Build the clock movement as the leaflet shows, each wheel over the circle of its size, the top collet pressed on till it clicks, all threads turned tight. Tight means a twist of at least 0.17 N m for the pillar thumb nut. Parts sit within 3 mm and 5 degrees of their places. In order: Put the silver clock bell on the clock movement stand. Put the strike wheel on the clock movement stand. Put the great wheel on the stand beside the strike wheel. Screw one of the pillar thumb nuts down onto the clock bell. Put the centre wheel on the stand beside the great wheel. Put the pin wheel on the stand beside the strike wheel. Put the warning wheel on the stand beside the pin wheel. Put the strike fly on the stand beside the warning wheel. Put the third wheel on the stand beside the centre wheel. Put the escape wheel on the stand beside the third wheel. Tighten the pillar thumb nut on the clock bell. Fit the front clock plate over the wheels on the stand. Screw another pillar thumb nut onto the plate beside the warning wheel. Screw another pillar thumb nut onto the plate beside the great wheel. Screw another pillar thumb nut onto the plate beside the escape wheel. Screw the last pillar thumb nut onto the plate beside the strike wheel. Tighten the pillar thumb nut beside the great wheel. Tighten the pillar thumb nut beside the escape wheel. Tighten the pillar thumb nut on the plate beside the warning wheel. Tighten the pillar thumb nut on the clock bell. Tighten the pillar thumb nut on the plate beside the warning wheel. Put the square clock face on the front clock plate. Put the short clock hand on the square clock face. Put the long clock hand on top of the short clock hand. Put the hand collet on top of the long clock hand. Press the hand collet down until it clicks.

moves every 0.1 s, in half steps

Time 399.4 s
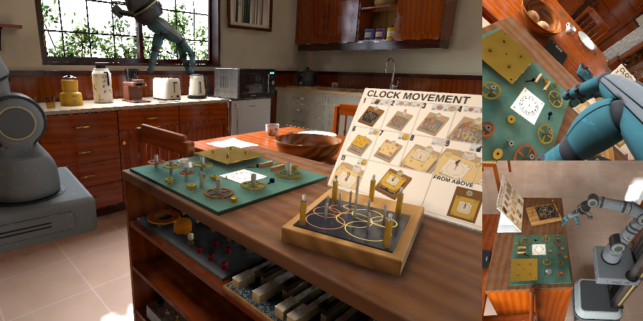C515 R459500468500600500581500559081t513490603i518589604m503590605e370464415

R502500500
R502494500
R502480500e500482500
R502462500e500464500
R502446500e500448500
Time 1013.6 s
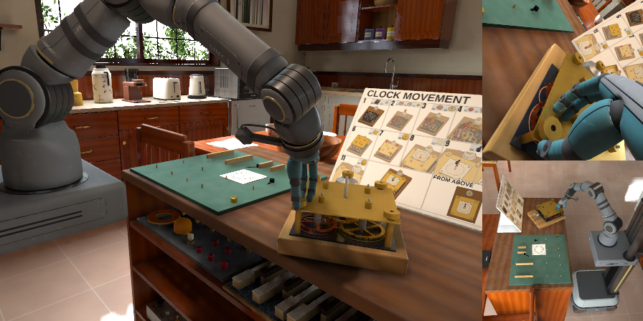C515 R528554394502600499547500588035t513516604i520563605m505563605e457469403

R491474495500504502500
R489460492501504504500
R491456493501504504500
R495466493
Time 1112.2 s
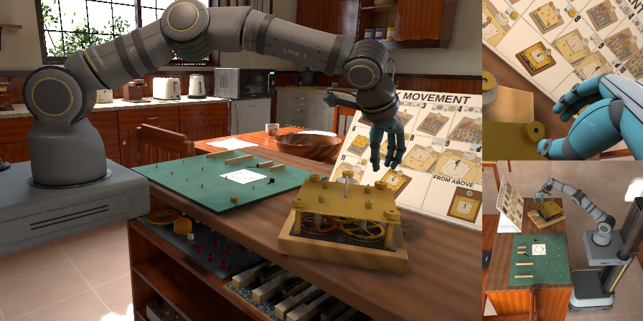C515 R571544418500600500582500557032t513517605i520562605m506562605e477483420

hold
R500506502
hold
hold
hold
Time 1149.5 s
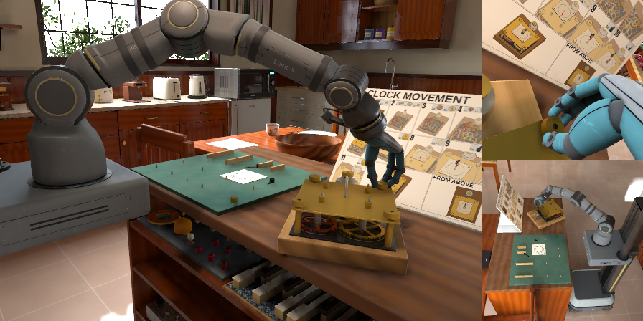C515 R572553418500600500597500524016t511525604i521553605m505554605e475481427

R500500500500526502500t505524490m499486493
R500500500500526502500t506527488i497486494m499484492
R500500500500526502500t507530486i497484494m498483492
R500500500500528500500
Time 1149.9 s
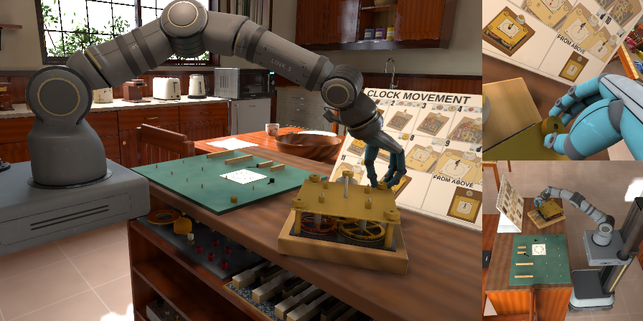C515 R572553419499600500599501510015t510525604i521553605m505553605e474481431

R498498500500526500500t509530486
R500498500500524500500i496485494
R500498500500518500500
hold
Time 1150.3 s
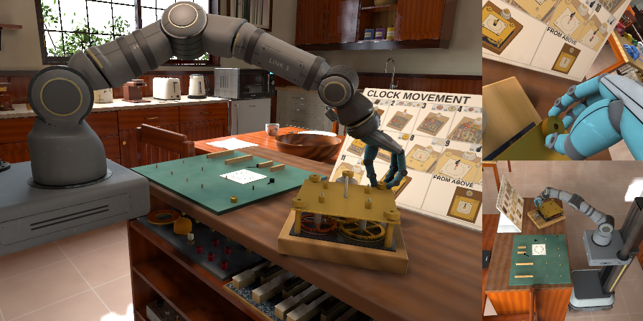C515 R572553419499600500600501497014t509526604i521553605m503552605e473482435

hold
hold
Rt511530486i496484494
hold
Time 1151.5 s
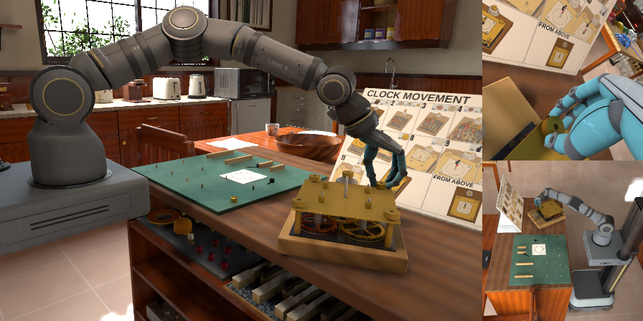C515 R572553419500600500599500488015t510526604i519553605m502552605e473484438

hold
R498500500
hold
hold
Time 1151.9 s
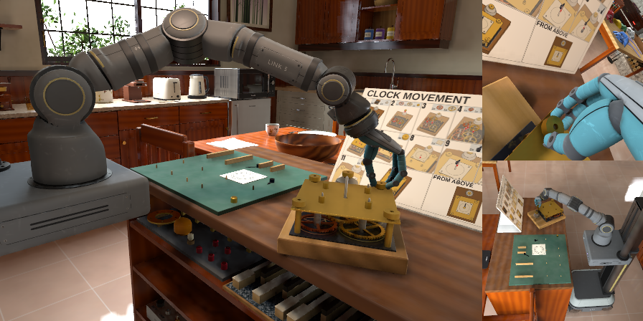C515 R572553418500600500599500486015t511525604i518554605m502552605e473484439

hold
Rt506516495i500491497m501493497
Rt500499500i500499500m500499500
Ri500501500m500501500
Rt500498500i499502500m500501500
Rt501498500i499502500m500502500
R500498500500502500500t501498500i499502500m499502500
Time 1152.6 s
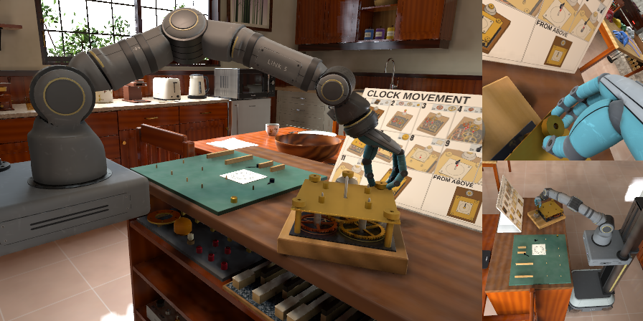C515 R571553419500600500599500486021t510522604i518557605m502555606e473484439

Rt501492500i500508500m500508500
Rt501493500i501509499m502508499
R500500500t502495501i502505500m503506500
R500500500i501500500
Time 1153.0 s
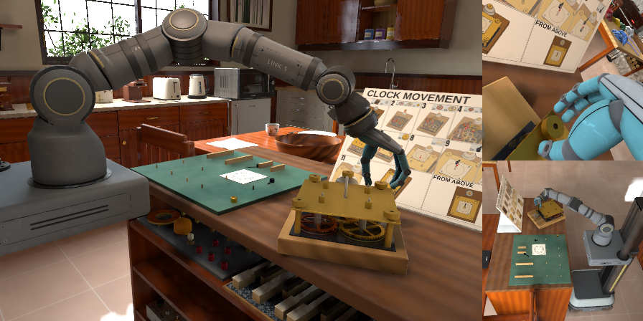C515 R572553418500600500599500485035t512516604i519564605m504562605e473484439

R500490500i501498500
R500468500
R499452506500486500500
R494450515500462500500
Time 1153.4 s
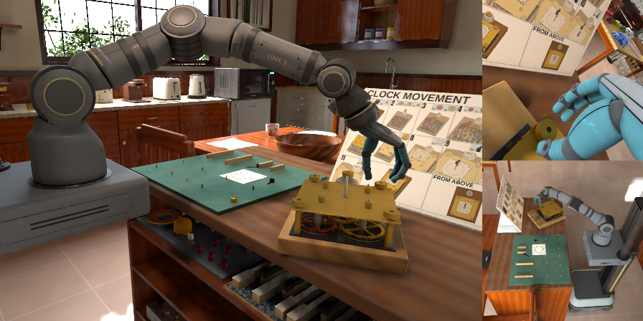C515 R571549419500600500599500488034t513516605i520562605m505563605e472483439

R485458524500438500500
R467470532500420500500
R443478535500412500500
R411482534500408500500
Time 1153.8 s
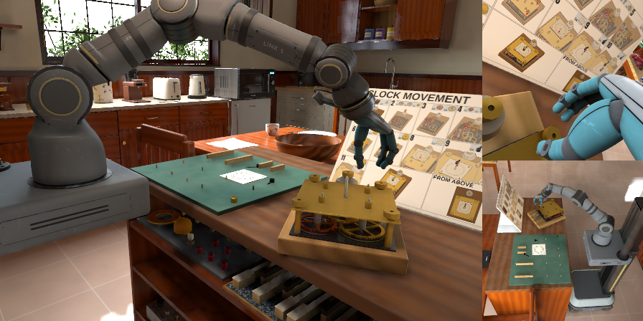C515 R567545423499600500597501523034t513516605i520562605m505563605e470475431

R381484532500410498500
R359486529500416498500
R367498524502430500500e439438475
R399514518502450502500
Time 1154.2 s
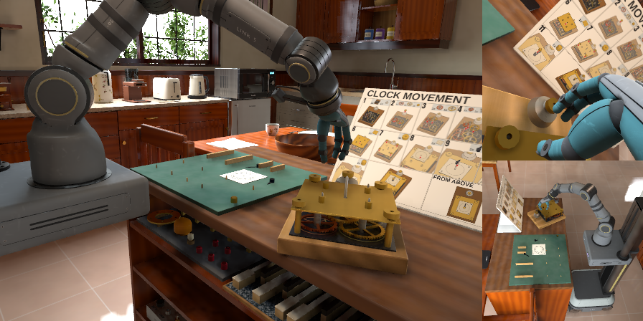C515 R546543428501600500574500567034t513516605i520562605m505563605e460463424

R438524510500470502500
R469520504500486502500
R488512500
hold
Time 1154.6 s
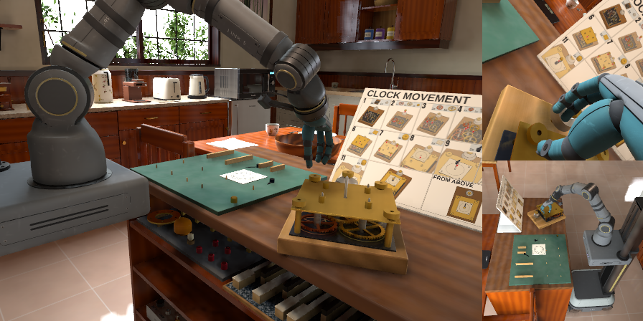C515 R540545429501600500568500574034t513516605i520562605m505563605e458461424

hold
hold
R500512500t500501500m500499500
R502524500
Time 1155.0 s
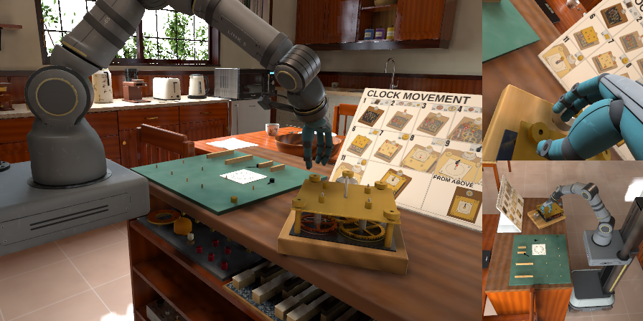C515 R540546429500600500568500574034t513516605i520562605m505562605e458461424

R502532502
R502532502
R500530502
R500526500
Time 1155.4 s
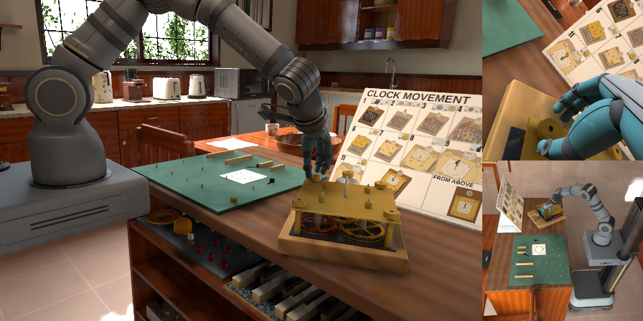C515 R540552429500600500568500574033t513517605i520562605m505562605e460463424

R500518500
hold
hold
hold
hold
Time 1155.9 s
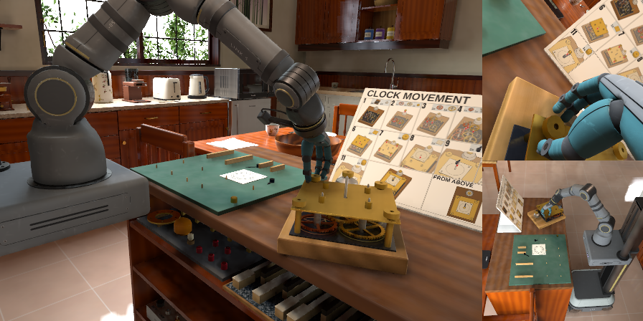C515 R540553429500600500568500574033t513517605i520562605m505562605e461463424

R500500500502508500500
R502500500502518500500
R502498500500526500500
R500498500500530500500
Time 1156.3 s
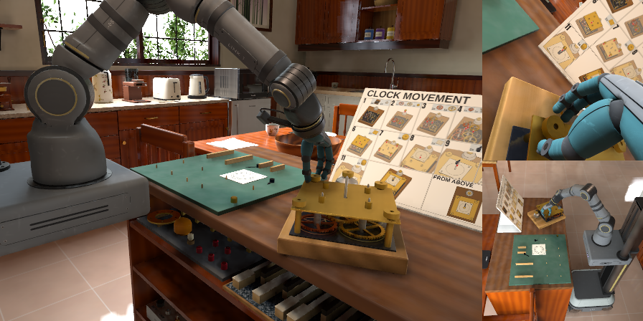C515 R540553429500600500574500567033t513517605i520562605m505562605e461463424

R500498500500522500500
hold
hold
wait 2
Rt500506500i500496501m500495500
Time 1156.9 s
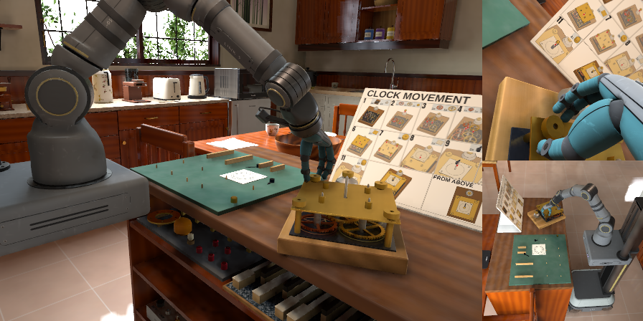C515 R540553429500600500579500561033t513517605i520562605m505562605e459462425

R500500502
Rt500506500i500495500m500495500
Rt500506500i500493500m500495500
Rt500505500i500493500m501495500
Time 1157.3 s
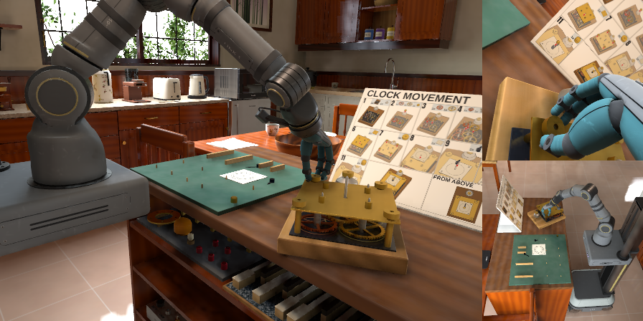C515 R540553429500600500579500561022t513523605i520557606m505556606e459461425

Rt500500499i500494500m501495500
Rt500507498i499496499m500496499
Rt502521493i498491497m499491496
Rt504532487i498486494m499486493
Rt504535484i498483493m499484492
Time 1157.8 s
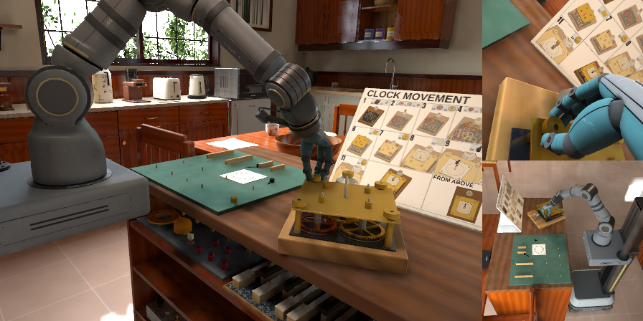C515 R540553429500600500579500561017t513524605i520554606m505554606e459462425

hold
hold
R502498500500506500500m500484492
R502498500500512500500
R502498500500518500500
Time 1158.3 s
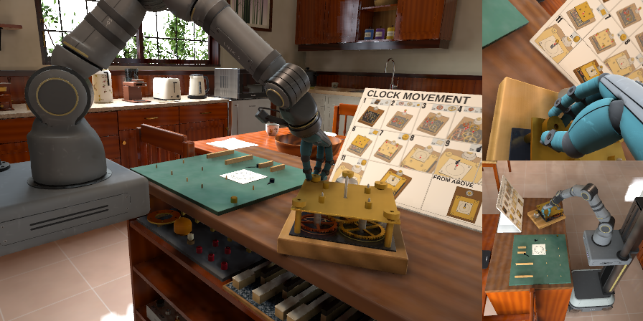C515 R540553429500600500581500559015t514525605i521553605m505554605e459461425

R500500500500522500500
R500500500500524502500t501530486i496486495m499485493
R500498500500526502500t501524490i497489496m499488494
R502500500500526500500
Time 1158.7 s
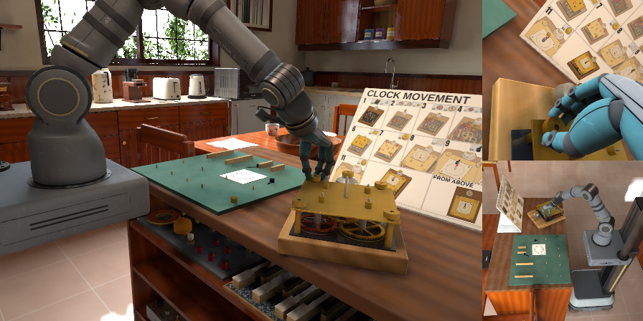C515 R540553429499600500587500549016t512525605i520553605m505554605e457460426

R502500498498526500500t504527488i498487495m500486493
R502498498500526500500t504526490i497488496m500486494
R502498498500526500500t505529487i497487495m499485493
R502498498500524500500t506532485i497486494m498483492
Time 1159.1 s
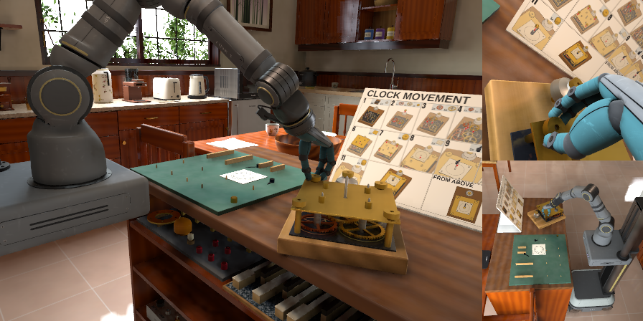C515 R540553429499600500593500536016t510525604i521552605m506555605e455459428

R502498498500522500500t507533484i497485494
R503498496t508533484m499482491
Rt509533484
hold
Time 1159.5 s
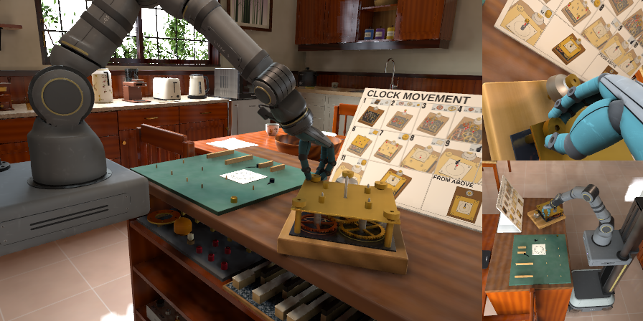C515 R540553429500600501596500528015t509525604i521551605m508555605e454459429

hold
hold
R501498496498506500500t510533483
R501498496498512500500
R500498498500518500500
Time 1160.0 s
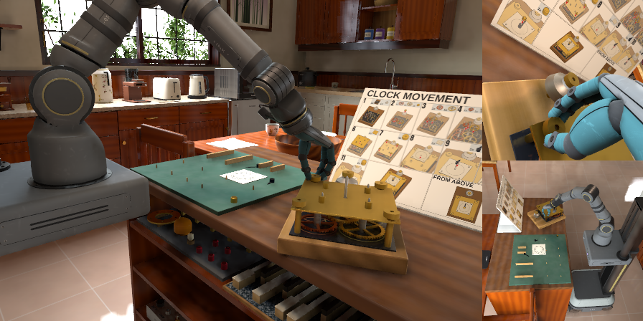C515 R540553429500600500597500525015t510526604i521551605m509555605e454459430

R500498498500524500500t511533484m495481491
R503498496500526500500
R503498496500526500500
R503500496500528500500
